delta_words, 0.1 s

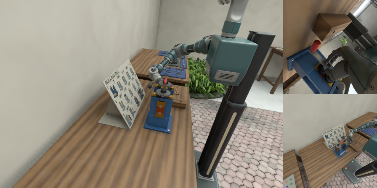R 175 490 865, -20 7 -98, 92 34 -16, 18, tips 14 31 124, 23 64 125, 7 64 125, -10 43 56, -22 41 51. Base. Camera 1362, 4 49 87, 100 -8 0

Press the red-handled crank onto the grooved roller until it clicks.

R left 1 up 1 near 4 close 15t504532487i497481492m499484492r500500500l500500500 B500500500
